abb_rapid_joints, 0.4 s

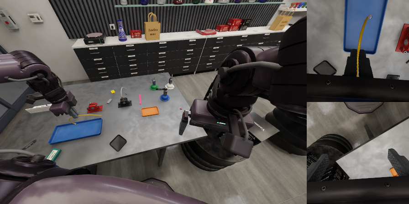R joints 163 32 -116 134 -56 54 -166, 295 -86 316, 0 0 -100, 0 100 0, 110. L joints 14 121 -27 116 -67 23 47, 332 486 170, 0 0 -100, 88 47 0, 3. Torso joints 745. Base. Head 14 47. Camera 130 22 605, 66 16 -74, 24 -97 0
T_ROB_R: MoveAbsJ [162.6,31.9,-115.6,133.5,-56.4,54.3,-165.6], vmax, fine, tool0;
T_ROB_R: g_MoveTo 110.0;
T_ROB_L: MoveAbsJ [14.1,121.3,-26.7,115.8,-66.9,22.9,47.4], vmax, fine, tool0;
T_ROB_L: g_MoveTo 3.4;
Set_torso [744.6];
Set_base [0.0,0.0,0.0];
Set_head [14.0,47.2];

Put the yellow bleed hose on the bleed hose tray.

T_ROB_R: MoveAbsJ [162.7,31.9,-115.6,133.5,-56.5,54.3,-165.7], vmax, fine, tool0;
T_ROB_L: MoveAbsJ [15.7,123.7,-37.6,104.8,-63.4,26.2,32.5], vmax, fine, tool0;
T_ROB_L: g_MoveTo 0.0;
Set_base [-0.2,0.0,0.0];
